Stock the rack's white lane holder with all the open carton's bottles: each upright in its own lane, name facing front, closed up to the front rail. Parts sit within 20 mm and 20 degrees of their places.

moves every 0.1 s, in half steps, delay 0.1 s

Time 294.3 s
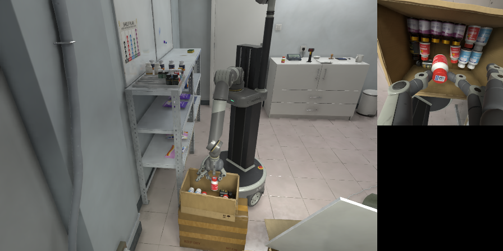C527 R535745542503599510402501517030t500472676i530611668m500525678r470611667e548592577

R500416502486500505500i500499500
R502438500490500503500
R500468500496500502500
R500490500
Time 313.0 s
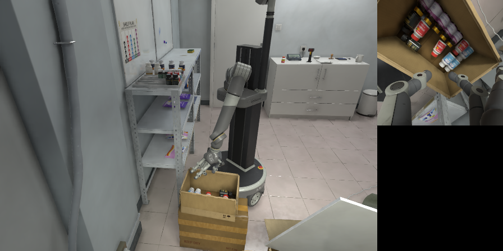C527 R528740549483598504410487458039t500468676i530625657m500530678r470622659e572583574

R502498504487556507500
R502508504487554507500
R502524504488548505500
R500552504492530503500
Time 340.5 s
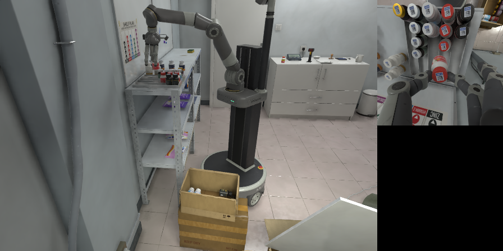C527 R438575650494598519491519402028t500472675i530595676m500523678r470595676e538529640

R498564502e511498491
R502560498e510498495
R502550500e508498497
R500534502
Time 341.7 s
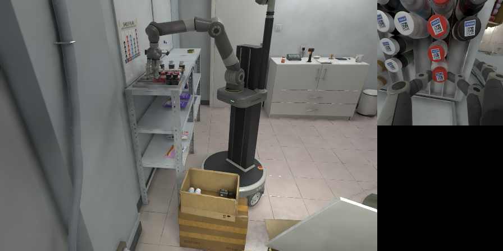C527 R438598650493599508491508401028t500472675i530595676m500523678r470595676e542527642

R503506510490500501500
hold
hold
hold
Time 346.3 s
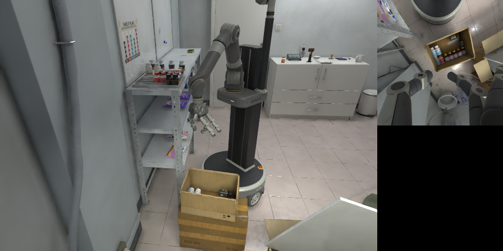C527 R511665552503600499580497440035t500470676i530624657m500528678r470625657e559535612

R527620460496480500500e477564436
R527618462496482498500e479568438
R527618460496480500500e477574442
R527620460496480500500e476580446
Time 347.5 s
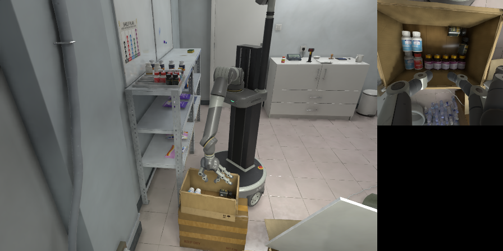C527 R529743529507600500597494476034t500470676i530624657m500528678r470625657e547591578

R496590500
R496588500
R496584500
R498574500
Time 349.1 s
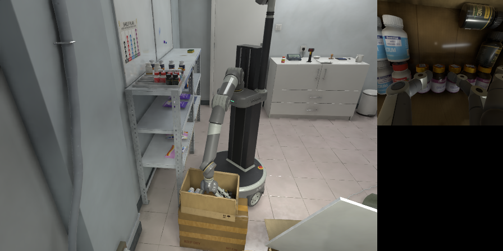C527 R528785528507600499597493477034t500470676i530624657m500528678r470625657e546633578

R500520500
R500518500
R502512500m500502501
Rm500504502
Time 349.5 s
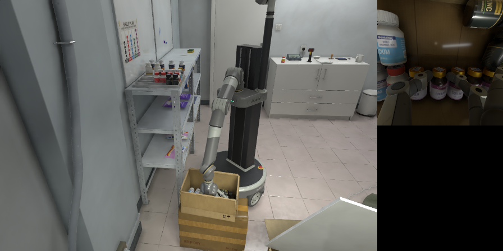C527 R528789529507600499597493477031t500470676i530624657m500525677r470625657e546638579

R502504500t500499500m500505502
Rm500506502
Rm500507502
Rt500498501m500507503
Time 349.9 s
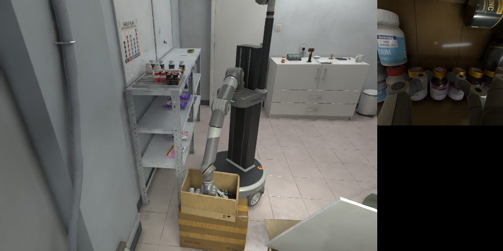C527 R528790528507600498597493477031t500471675i530624657m500525677r470625657e545638580

Rt500503501m500500502
Rt500504500m500498501
Rt500505500m500496500
Rt500502499m500498499
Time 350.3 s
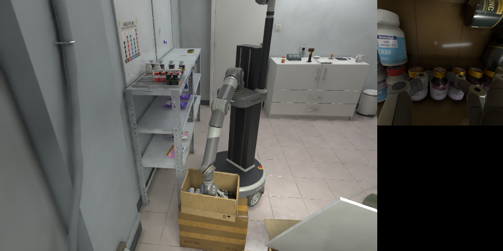C527 R528790528507600498597493477028t500472676i530624657m500524678r470625657e545638580

R504502502t500502499i500497502m500496499r500497503
R505500510i500495504r500495504
R506498521t500503499i500495504r500494505
R506498525500498500500i500492506m500497499r500495504e502480494
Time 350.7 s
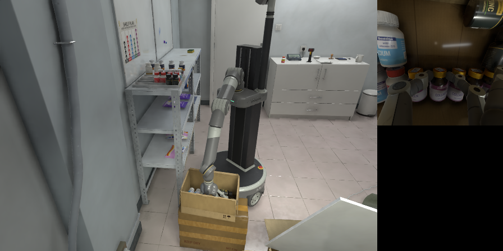C527 R528790529507600498597493477028t500472676i530621660m500523678r470622660e545638579

R506498525t500502499i500495504m500498499e502482494
R505500516t500501500i500501500m500499500r500501500e498486500
Rt500499500i500505496m500501500r500503498
Rt500497500m500502500
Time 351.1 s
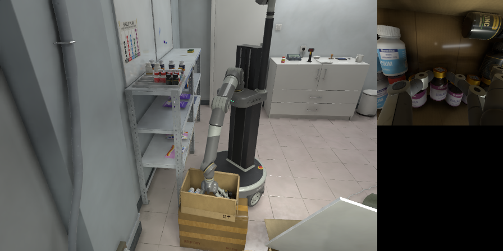C527 R529790534507600498597493477028t500472676i530616664m500524678r470618663e545634578

Rt500496500m500503500
Rt500495500m500504500
Rt500497500i500502499m500505500r500501499
Ri500503498r500503497
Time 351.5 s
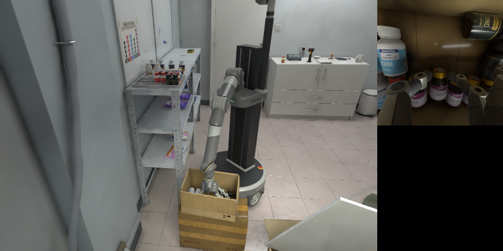C527 R529790534507600498597493477034t500469676i530620660m500527678r470620661e545634578

R500496500i500503498
R500480500i500502498r500503497
R500460500r500502498
R500454500i500502498
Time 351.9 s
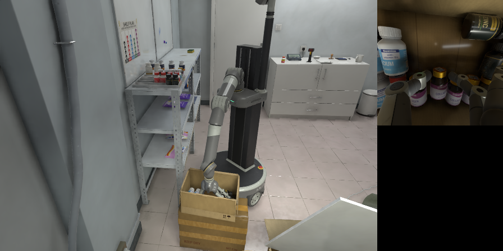C527 R529788534507600498597493477040t500467676i530623659m500530678r470623658e545632578

R500460500i500504497r500501499
R502476500
Ri500502498
hold
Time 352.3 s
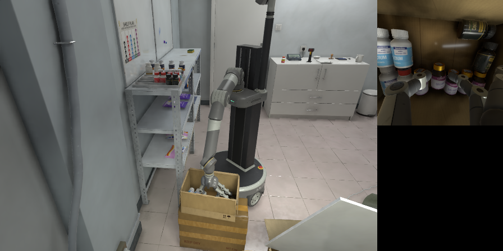C527 R529780534507600498597493477040t500467676i530624657m500530678r470624657e544623577

hold
R500494500498502496500
R498490502499504492500
R498488502499504492500
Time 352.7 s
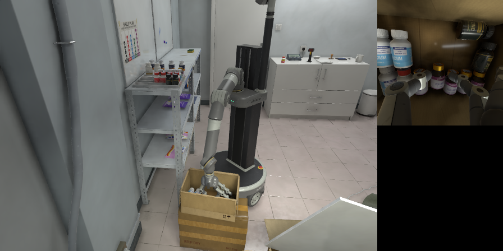C527 R530779534508600498597492477040t500467676i530625657m500530678r470624657e543623577

R498490500497504492500
hold
R498498502
hold
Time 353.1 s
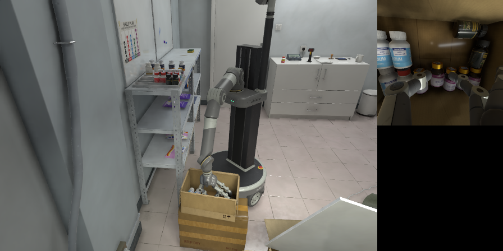C527 R529777534513599496596486474040t500467676i530625657m500530678r470624657e538621579

hold
R500522502
R502544502500498500500
R502550502
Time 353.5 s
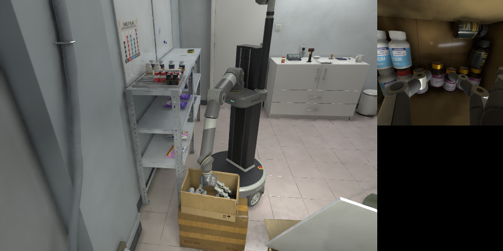C527 R529779534513599496596486474040t500467676i530625657m500530678r470625657e538623580

R500544500
R500534500
R500526500
R500520500
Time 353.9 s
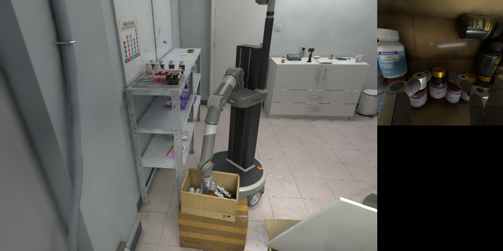C527 R530788534514599497596486475040t500467676i530625657m500530678r470625657e539634581

R500518500
R500510500500500500500
hold
hold
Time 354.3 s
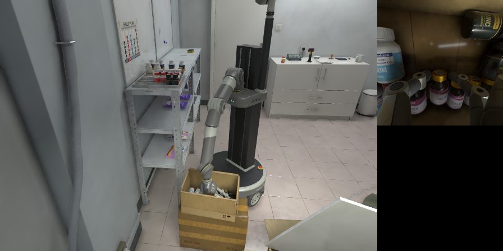C527 R530792535514599497596486475040t500467676i530625657m500530678r470625657e539638582

hold
Rt500504500m500496500
Rt500505500m500495500
Rt500505500m500495500
Rt500505500m500495500
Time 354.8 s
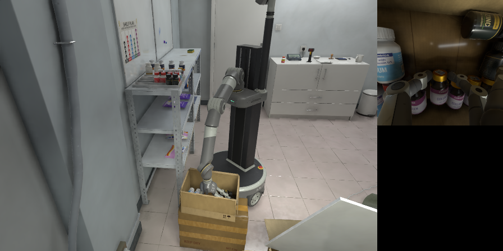C527 R529792534513599496596486475033t500470676i530625657m500527678r470625657e539638582

Rt500501500m500498500
Rt500502499i500495504m500495498r500496504
R500496498i500493506r500494505
R500476496504500502500t500504499i500493506m500494498r500493506
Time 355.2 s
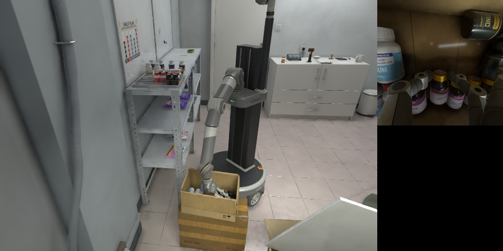C527 R530792534513599496596486475031t500471676i530622659m500526678r470623658e539638582

R499452492510500503500i500492506m500495499r500493506
R495440484520498504500r500492506
R494436475528498506500i500495503r500495504
R495424467527498508500i500496503r500499501e562492475
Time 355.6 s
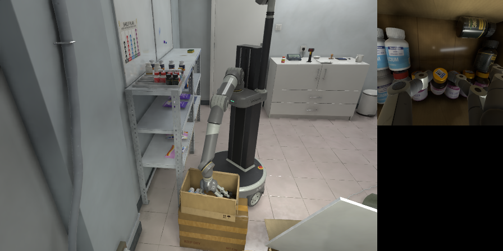C527 R529782532511599506596491475031t500472676i530614665m500526678r470614666e544632579

R495410467523498508500r500499500
R496402476513498507500r500500499
R497400486504500506500
R496396494494500506500r500498501
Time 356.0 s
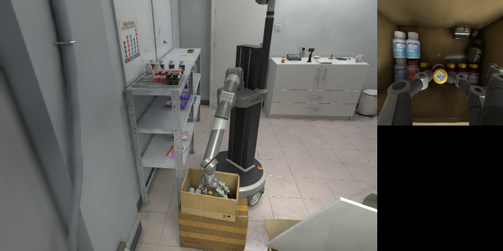C527 R528762526505598519597499475030t500472676i530611668m500526678r470612666e553624574

R500396500486500505500e516370497
R500396502484500505500e517370509
R502396504484500505500e511378519
R502412502486500503500e506400523
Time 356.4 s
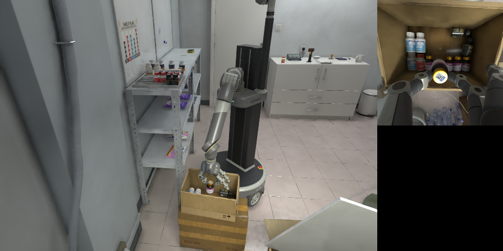C527 R527740526501600507597500475030t500472676i530611668m500526678r470611667e556597574

R500436502488500503500
R500466502
hold
hold
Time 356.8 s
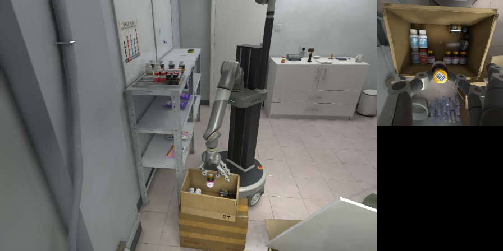C527 R528728526500600500597500475030t500472676i530611668m500526678r470611667e557580578

hold
hold
hold
hold
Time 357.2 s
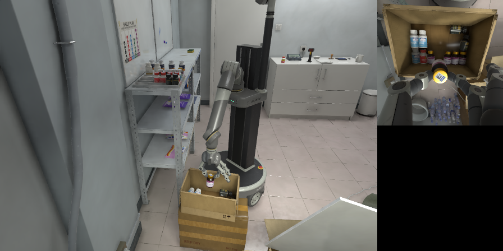C527 R528728526500600500597500475030t500472676i530611668m500526678r470611668e557580578

R495472510500506500500
R488444523498512500500t500506498m500490497
R481414537498520500500t500508498i500496502m500487496r500495503
R478396546500526500500i500493504r500492505
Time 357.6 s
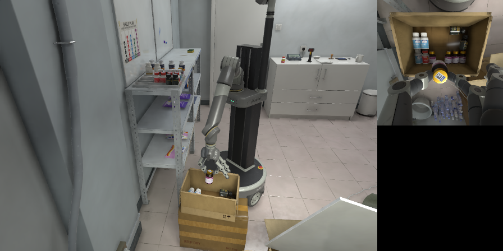C527 R526720530500600499595500469030t500472676i530610668m500525678r470610668e557574580

R478386550500526500500i500492505r500492505e516406553
R476382554498526498500i500492505r500492505e519408560
R476380554500528498500i500493504r500492504e519412566
R474380552500530498500e521418570
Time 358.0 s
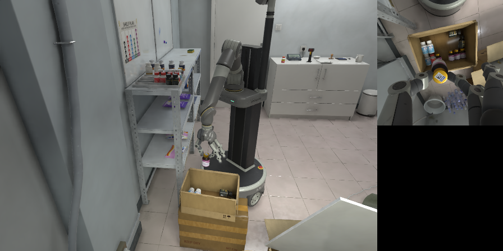C527 R521695541500600497587499451029t500472676i530601674m500525678r470601673e560553592

R474380552500530498500
R476378554500530498500i500498501r500497501
R476378554502534498500
R478380554502542498500
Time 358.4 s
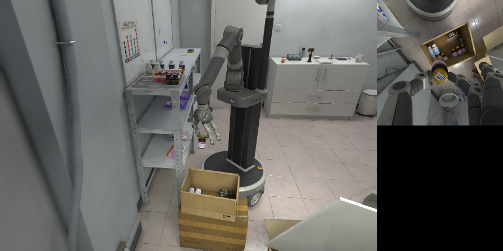C527 R515668552500600495573497432029t500472676i530598675m500525678r470595676e564536609

R480380555500550498500
R480380555500556498500e530456577
R480380555500558496500e526464574
R480380553500560496500
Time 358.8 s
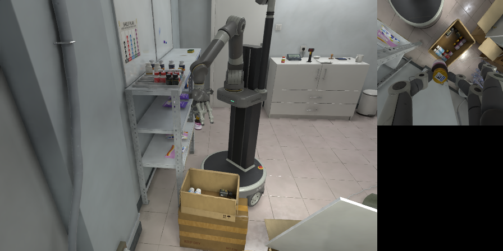C527 R511642564499600494542495409029t500472676i530597676m500525678r470595676e570524627

R480378555500562496500
R479378559500562494500
R477384562500566494500
R473390566500570494500
